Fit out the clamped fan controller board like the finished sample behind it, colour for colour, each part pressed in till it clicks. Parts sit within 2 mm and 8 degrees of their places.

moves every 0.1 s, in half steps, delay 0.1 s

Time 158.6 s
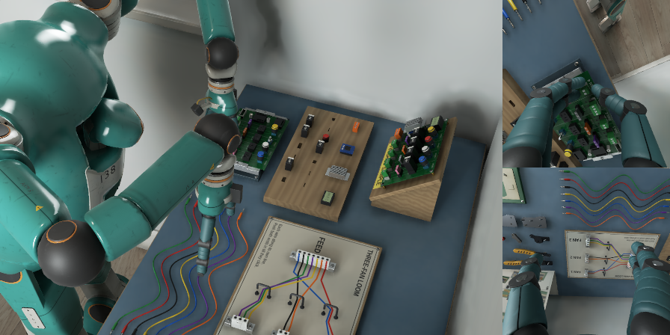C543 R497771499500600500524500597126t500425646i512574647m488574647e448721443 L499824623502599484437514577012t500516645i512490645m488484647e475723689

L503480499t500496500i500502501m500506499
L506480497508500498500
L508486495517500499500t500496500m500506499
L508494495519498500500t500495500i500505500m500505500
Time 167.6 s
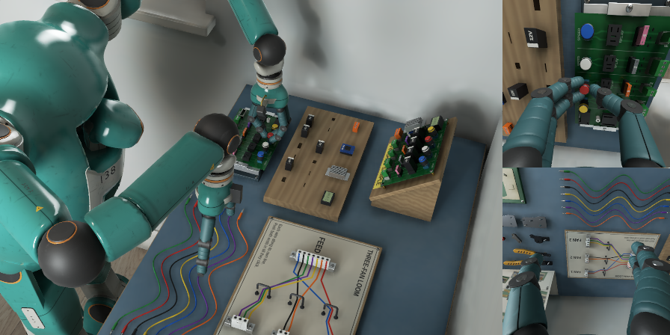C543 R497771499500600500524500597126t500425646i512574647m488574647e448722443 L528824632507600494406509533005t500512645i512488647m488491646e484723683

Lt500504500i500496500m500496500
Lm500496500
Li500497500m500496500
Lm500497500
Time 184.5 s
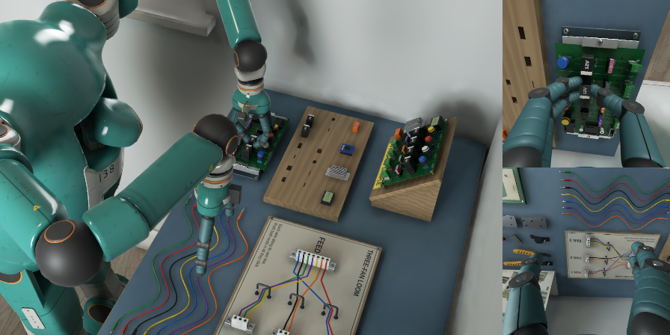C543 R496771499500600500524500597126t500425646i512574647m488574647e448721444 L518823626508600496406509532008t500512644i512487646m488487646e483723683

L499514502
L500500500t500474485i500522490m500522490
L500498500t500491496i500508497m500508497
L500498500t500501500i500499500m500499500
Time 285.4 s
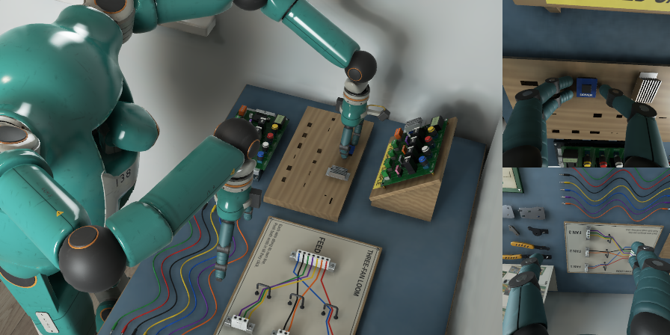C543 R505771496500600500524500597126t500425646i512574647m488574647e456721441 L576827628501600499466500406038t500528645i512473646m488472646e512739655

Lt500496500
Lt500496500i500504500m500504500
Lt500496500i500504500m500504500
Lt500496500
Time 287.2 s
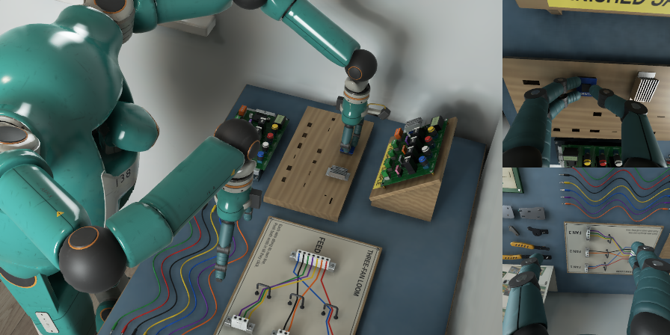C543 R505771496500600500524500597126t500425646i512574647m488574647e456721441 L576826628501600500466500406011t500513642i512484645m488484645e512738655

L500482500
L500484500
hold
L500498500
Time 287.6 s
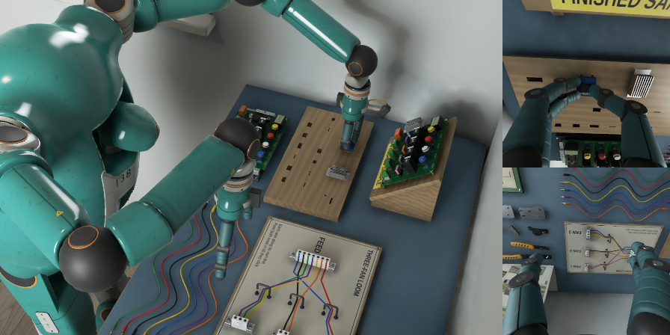C543 R505771496500600500524500597126t500425646i512574647m488574647e456721441 L576823628501600499466500406011t500513642i512484645m488484645e511737656

hold
hold
L494492503
L484486507
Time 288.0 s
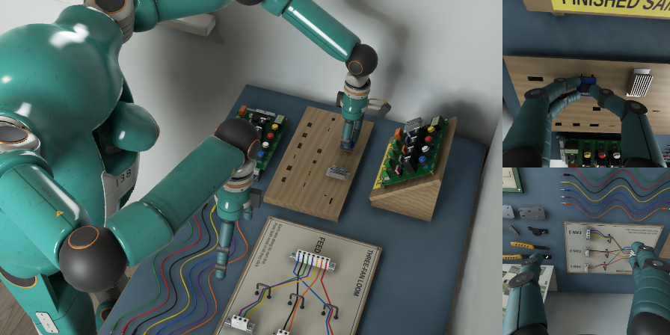C543 R505771496500600500524500597126t500425646i512574647m488574647e456721441 L575822628501600499466500406011t500513642i512484645m488484645e511736657

L468482516502500501500e483468529
L448480525503500499500
L431478534503500499500
L417476542
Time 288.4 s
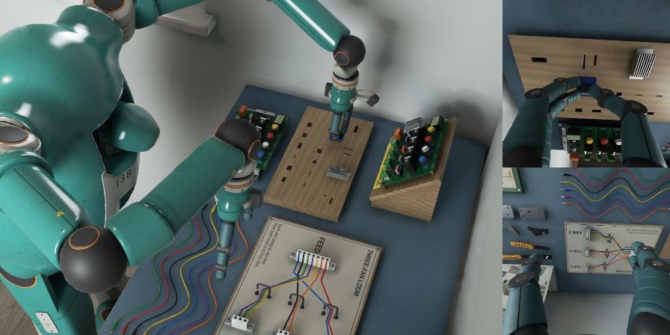C543 R505771496500600500524500597126t500425646i512574647m488574647e456721441 L567819632502600501466501406011t500513642i512484645m488484645e507730663

L408478545502500501500
L405482546504500500500
L405486546
L408490545503500502500
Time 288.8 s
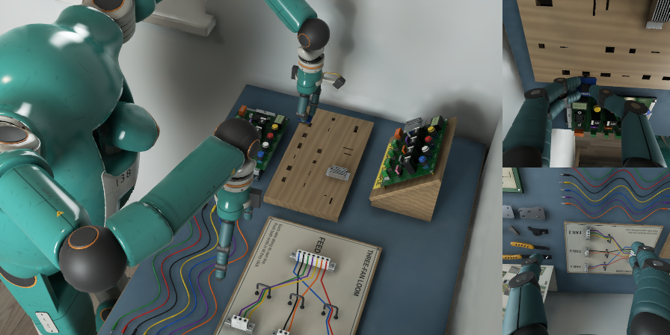C543 R505771496500600500524500597126t500425646i512574647m488574647e456721441 L547814642503600503466504406011t500513642i512484645m488484645e494723678

L408496545
L412504543502500501500
L429520534503500499500
L449534523504500500500
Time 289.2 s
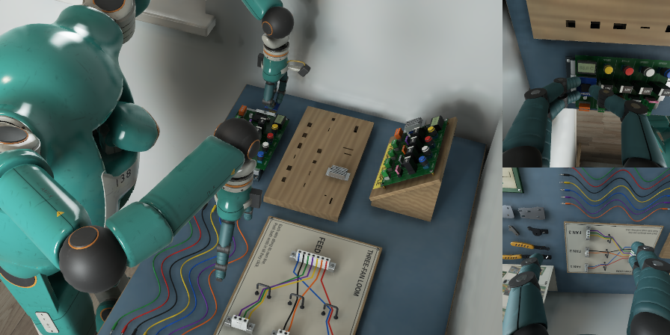C543 R505771496500600500524500597126t500425646i512574647m488574647e456721441 L528814652503600505467506406011t500513642i512484645m488484645e477719689

L474536512
L492530505
L500516500
hold
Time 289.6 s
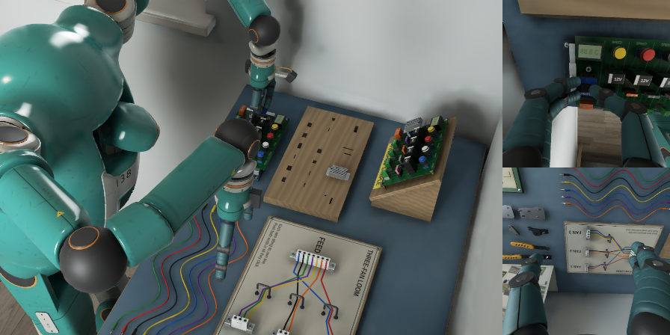C543 R505771496500600500524500597126t500425646i512574647m488574647e456721441 L523821654503600507467507406011t500513642i512484645m488484645e475720691

hold
L500500500
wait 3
L500498500
hold
hold
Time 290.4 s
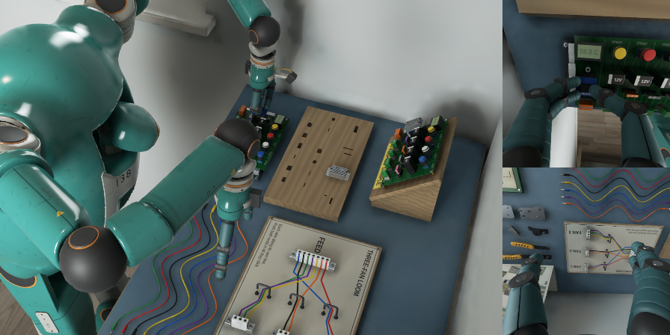C543 R505771496500600500524500597126t500425646i512574647m488574647e456721441 L523821654503600507467507406011t500513642i512484645m488484645e475720691

hold
L501504498499500497500
L499508497499500495500
L498510499
L499508502
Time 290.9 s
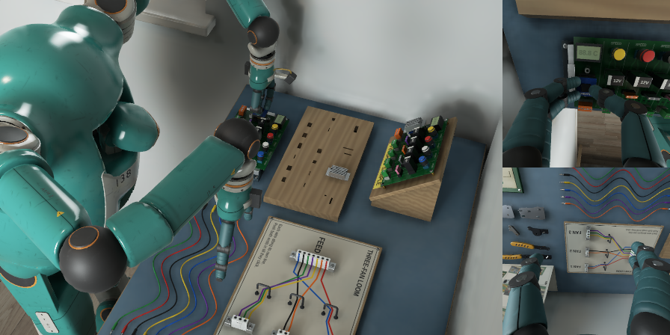C543 R505771496500600500524500597126t500425646i512574647m488574647e456721441 L523822654505600506467507406011t500513642i512484645m488484645e475721691

L499510502e508498495
L499514502
L499518502
L496524502
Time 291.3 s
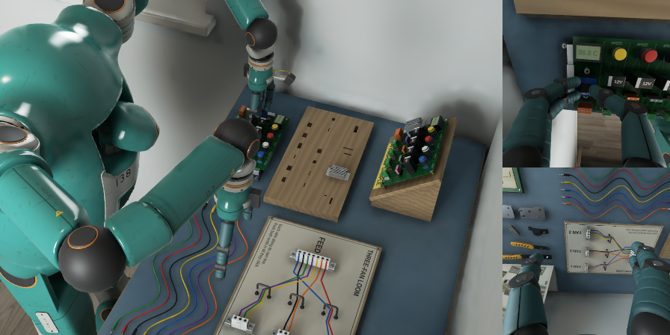C543 R505771496500600500524500597126t500425646i512574647m488574647e456721441 L523823654505600506467507406011t500512642i512484645m488484645e475720690

L496530502
L495532504
L495532504
L495532504i500525488
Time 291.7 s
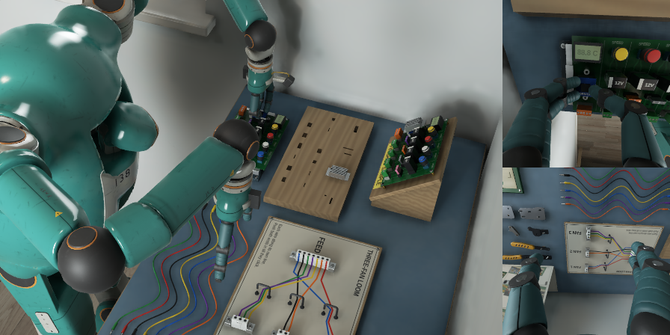C543 R504771496500600500524500597126t500425646i512574647m488574647e456721441 L523824654506600506467508406011t500512642i512484645m488483645e476721690

hold
hold
L498518503
L501504503i500524488
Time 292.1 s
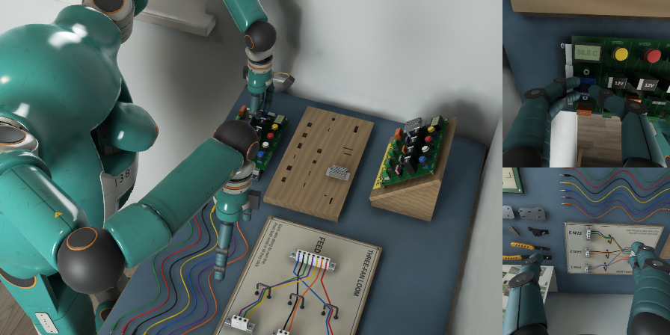C543 R504771496500600500524500597126t500425646i512574647m488574647e456721441 L523824654506600507467508406011t500512641i512483645m488483645e476721690

L502500501t500483491i500517492m500516493
Lt500501500i500502499m500502499
L500500500t500514503i500491501m500491501
Lt500516504i500489502m500489502
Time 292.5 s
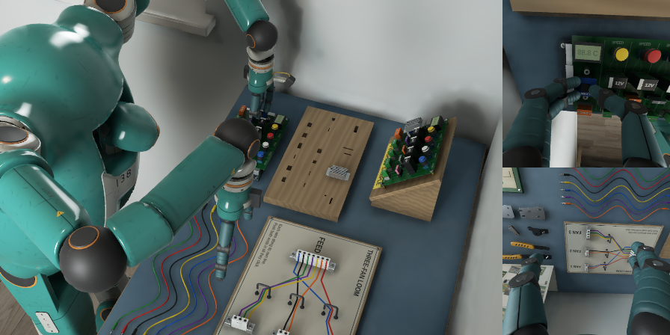C543 R505771496500600500524500597126t500425646i512574647m488574647e456721441 L523824654505600506467507406012t500513642i512484645m488484645e476721690

Lt500519504i500487501m500487502
L500502500t500513503i500494501m500494501
L500498500t500503501i500499500m500499500
L500486500t500498500
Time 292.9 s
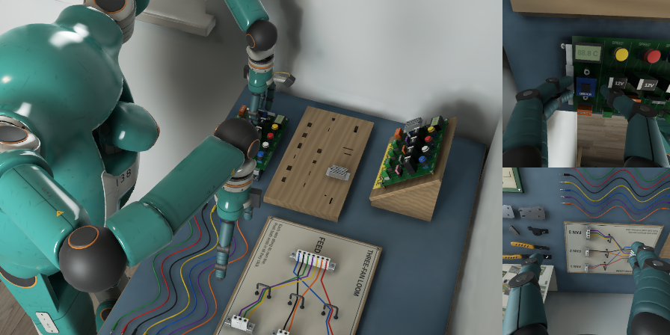C543 R505771496500600500524500597126t500425646i512574647m488574647e456721441 L523824654505600506467507406041t500531646i512472647m488473647e476721690

L500474500t500496500i500502500m500502500
L502460497t500494498i500504499m500504499
L508456491t500499500i500501500m500501500
L533472468499500502500t500499500
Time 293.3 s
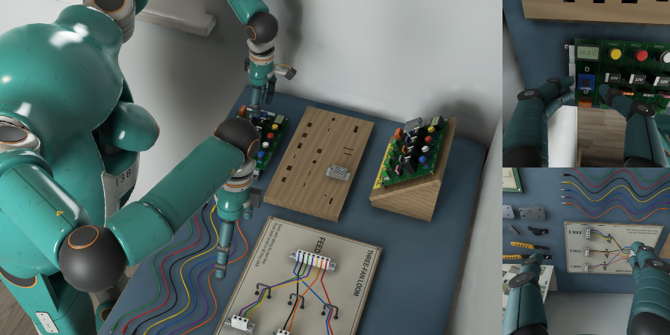C543 R505771496500600500524500597126t500425646i512574647m488574647e456721441 L523817653505600506467507406034t500526645i512475646m488475646e473719691

L557490443
L570504430499500502500e582510451
L572508426
L573508424
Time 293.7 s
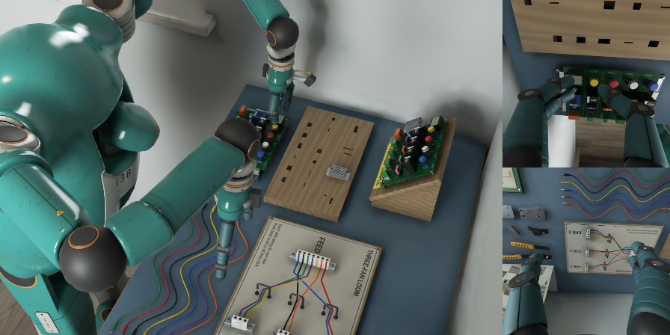C543 R505771496500600500524500597126t500425646i512574647m488574647e456721441 L536815641504600505467506406034t500526646i512475647m488475646e484720685

L570510425499500502500
L572512426
L571514428
L570516425e559522424
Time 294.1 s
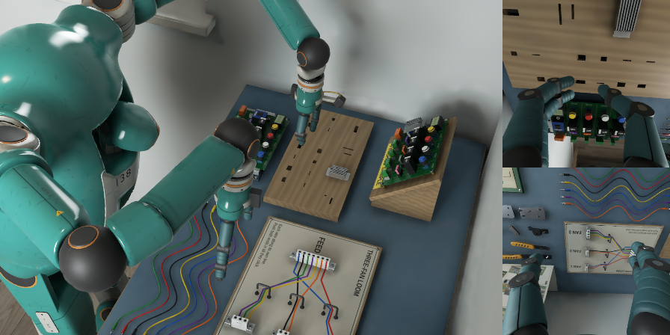C543 R505771496500600500524500597126t500425646i512574647m488574647e456721441 L551817625503600504467505406034t500526646i512475647m488475646e500724671

L567516430498500499500e553524422
L559516440e541526431
L547514451498500499500
L531516467
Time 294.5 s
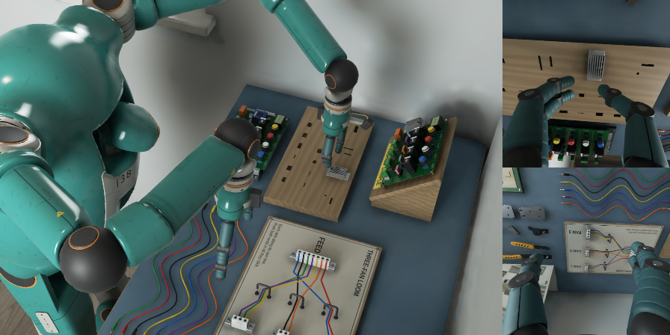C543 R505771496500600500524500597126t500425646i512574647m488574647e456721441 L565820610503600504467504406034t500526646i512475647m488475646e512730655

L518514481500500500500
L510508492
L504502498
hold
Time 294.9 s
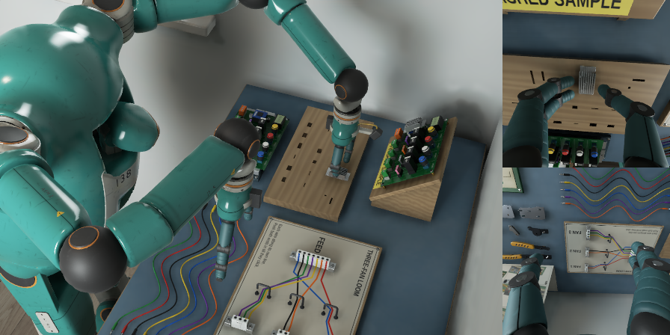C543 R505771496500600500524500597126t500425646i512574647m488574647e456721441 L568822607502600504467504406034t500526646i512475647m488475646e515734648

hold
L500514500
L500526500
L500524500
L500514500t500496500i500504500m500504500
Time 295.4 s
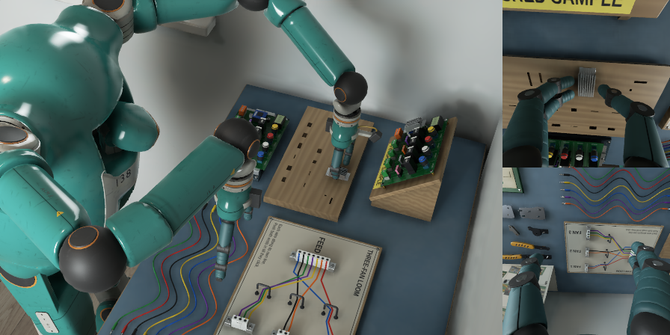C543 R505771496500600500524500597126t500425646i512574647m488574647e456721441 L568825606502600503467504406034t500526646i512475647m488475646e515735648

Lt500495500i500505500m500505500
Lt500495500i500505500
L500502500499502502500t500495500i500505500m500505500
Lt500495500i500505500m500505500
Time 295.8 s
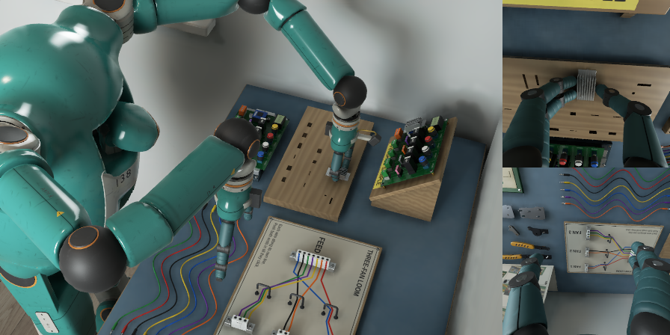C543 R505771496500600500524500597126t500425646i512574647m488574647e456721441 L568827606503600503467504406026t500522646i512479647m488479646e515737647

L499500502500500500500t500499500i500502500m500505500
Lt500486495i500510497m500510497
L500502500t500473486i500521491m500520491
Lt500463477i500529486m500528486
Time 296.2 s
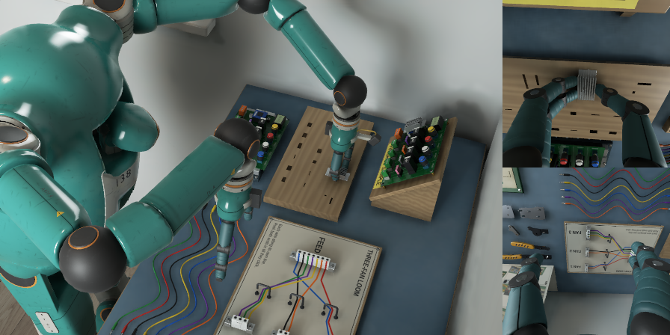C543 R505771496500600500524500597126t500425646i512574647m488574647e456721441 L568827607502600503466504406022t500520646i512481647m488481647e515737648

Lt500464478
Li500529486m500529486
L500492500i500530486
L500482500
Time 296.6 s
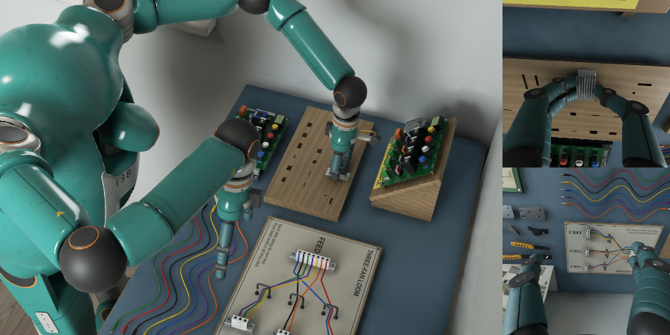C543 R505771496500600500524500597126t500425646i512574647m488574647e456721441 L568827606502600503466504406019t500518644i512481646m488482646e515737647

L497468505
L488460512
L473458530
L452464550e468458562
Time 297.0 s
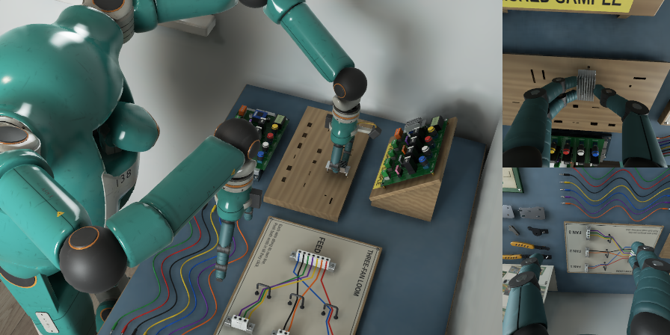C543 R505771496500600500524500597126t500425646i512574647m488574647e456721441 L567821608502600503466504406019t500518644i512481646m488482646e514733650

L437472567e455458576
L432478571e448466576
L428482574
L429486572502500501500
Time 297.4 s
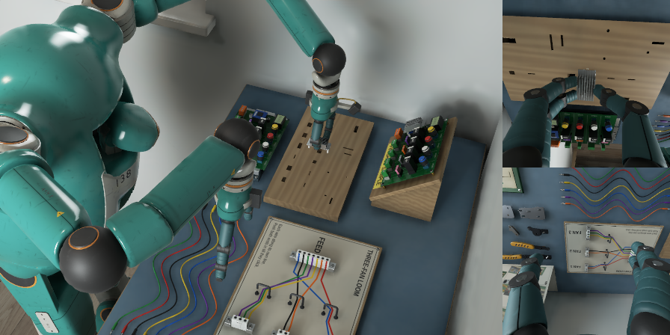C543 R505771496500600500524500597126t500425646i512574647m488574647e456721441 L555814621503600503466504406019t500518644i512481646m488482646e504725666

L427492576
L430494575
L430498575
L429504572
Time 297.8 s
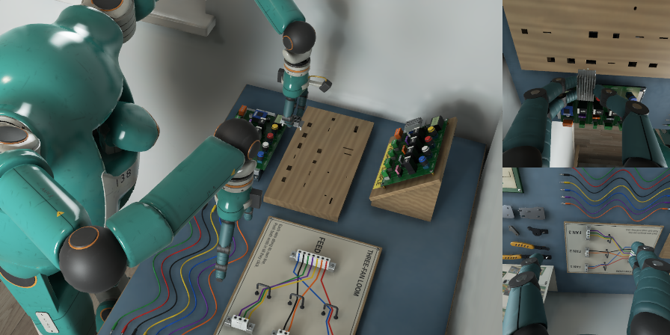C543 R505771496500600500524500597126t500425646i512574647m488574647e456721441 L539812637503600504466505406019t500518644i512481646m488482646e490720681

L436510565
L447518554
L463524539
L480526523
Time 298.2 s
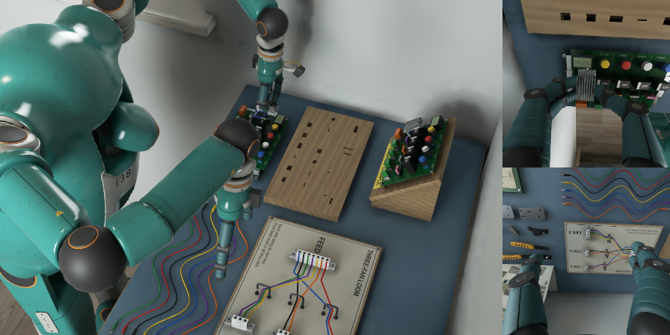C543 R505771496500600500524500597126t500425646i512574647m488574647e456721441 L526814651503600504466505406019t500518644i512481646m488482646e475719690

L492520509t500466480
hold
hold
hold
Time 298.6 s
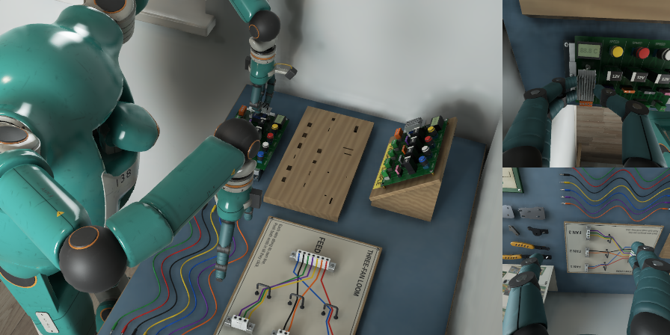C543 R505771496500600500524500597126t500425646i512574647m488574647e456721441 L523819654502600504466505406019t500518644i512481646m488482646e473719691

L499500497503500499500
L499502497504500498500
L499504497
L500506500
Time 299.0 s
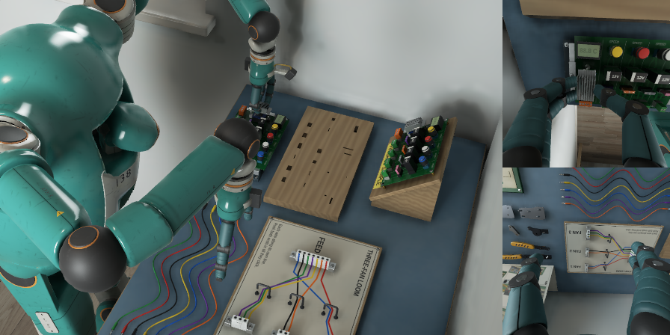C543 R505771496500600500524500597126t500425646i512574647m488574647e456721441 L523819654503600506466506406019t500518644i512481646m488482646e473719691

L500510500
L500512500
L500514500
L500514500
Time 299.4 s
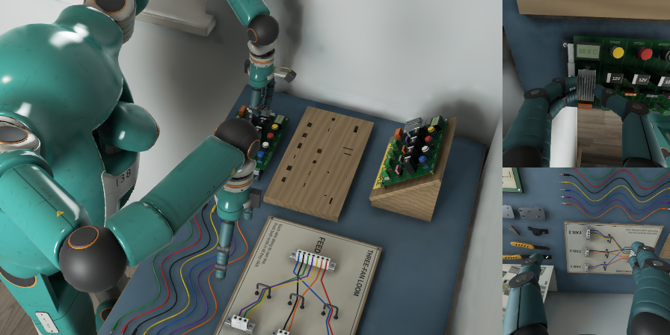C543 R505771496500600500524500597126t500425646i512574647m488574647e456721441 L523821654504600506466507406019t500518644i512481646m488482646e474720691

L499514502
L497516501
L496520502
L495524504
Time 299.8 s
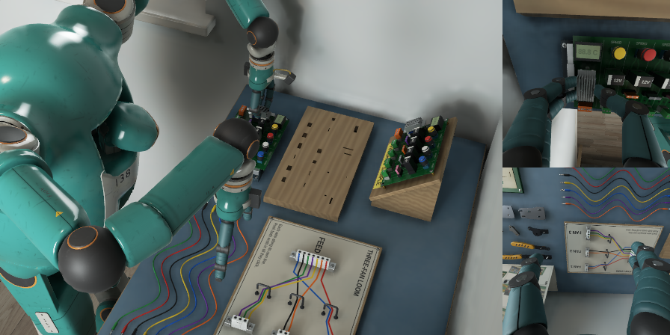C543 R504771496500600500524500597126t500425646i512574647m488574647e456721441 L523822654504600506466507406019t500517644i512481646m488481646e475721691

L495526504
L495528504
hold
hold
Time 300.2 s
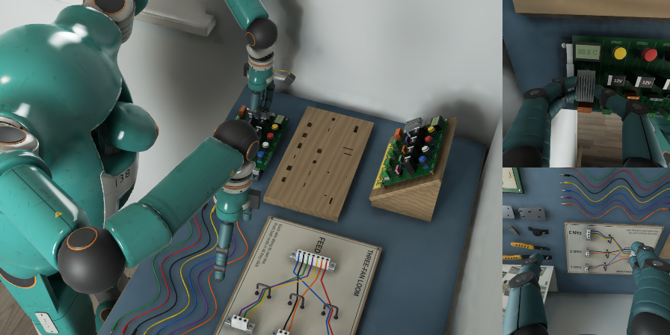C543 R504771496500600500524500597126t500425646i512574647m488574647e456721441 L523823654505600506466507406019t500517644i512481646m488481646e475721691

L498512503
L499500502t500474487i500523491m500523492
L500498500t500490497i500508498m500508498
L500498500t500501500i500499500m500499500
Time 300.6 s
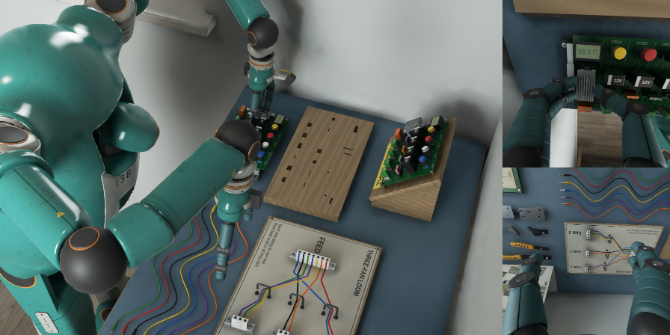C543 R505771496499600500524500597126t500425646i512574647m488574647e456722441 L523822654504600506466507406019t500517644i512481646m488481646e475721691

Lt500502500i500498500m500498500
Lt500502499i500497499m500497499
Lt500501499
Lt500501499i500498500
Lm500499500
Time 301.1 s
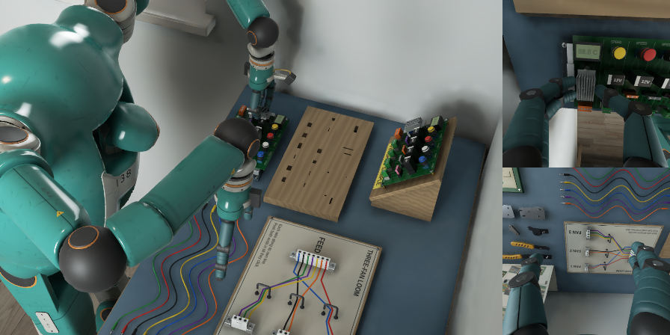C543 R505771496500600500524500597126t500425646i512574647m488574647e456721441 L523822654504600506466507406026t500521644i512477646m488477646e475721691

L500494500
L500486500t500506501i500495500m500495501
L500476500t500516502i500487500m500487501
L500466500t500521502i500481500m500481501
L500458500t500517501i500485500
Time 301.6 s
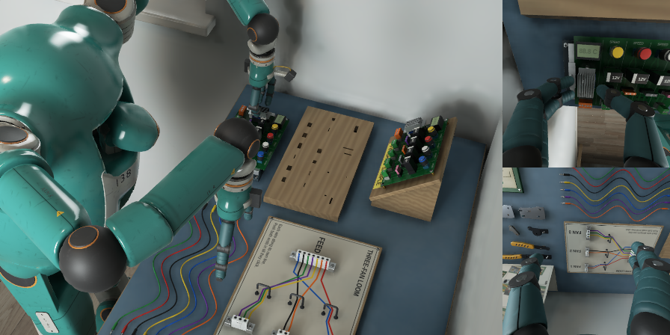C543 R505771496500600500524500597126t500425646i512574647m488574647e456721441 L523819654504600506466507406037t500527645i512472646m488473646e473720691

L500454500
L501450498t500504500
L500452500
L500462500t500501500
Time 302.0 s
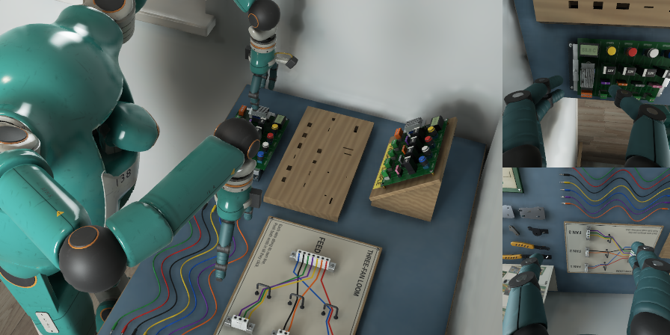C543 R505771496500600500524500597126t500425646i512574647m488574647e456721441 L523809654504600506466507406068t500543646i512458646m488458647e469717693

L500474500
L502482501
L500490500
hold
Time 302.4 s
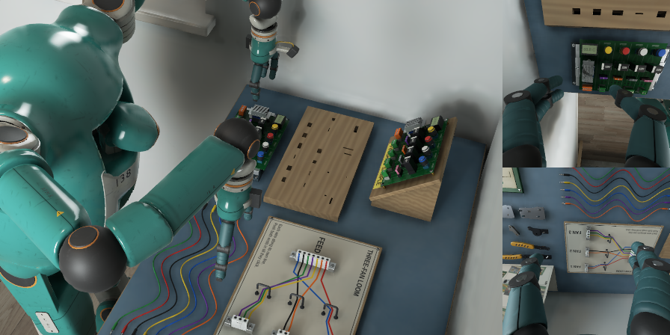C543 R505771496500600500524500597126t500425646i512574647m488574647e456721441 L523802654504600506466507406069t500544646i512458646m488458647e466716693

hold
hold
hold
hold
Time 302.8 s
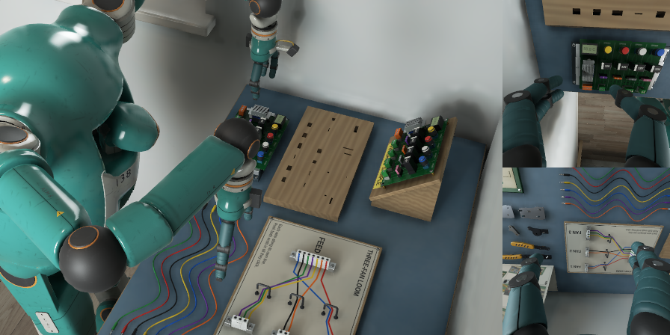C543 R505771496500600500524500597126t500425646i512574647m488574647e456721441 L523802654504600506466507406069t500544646i512458646m488458647e466716693

hold
hold
hold
hold
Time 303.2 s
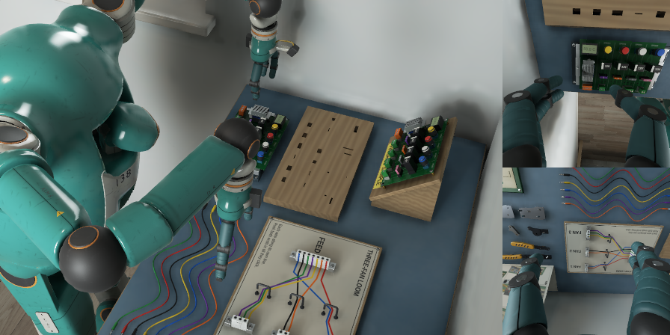C543 R505771496500600500524500597126t500425646i512574647m488574647e456721441 L523802654504600506466507406069t500544646i512458646m488458647e466716693

done
